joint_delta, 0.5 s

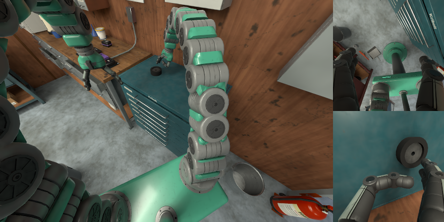R joints 15 13 0 14 10 23 -37, 747 -338 88, 25 10 -96, 90 33 27, 29, tips 0 28 104, 12 74 147, -12 74 147. L joints -16 5 0 17 1 32 95, 529 67 222, 0 0 -100, -20 -98 0, 126, tips 0 75 145, 12 -74 147, -12 -74 147. Camera 18 -30 564, 56 -25 -79, -41 -91 0

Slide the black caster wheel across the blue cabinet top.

R498503500502501493498501t500500499i500500500m500500500
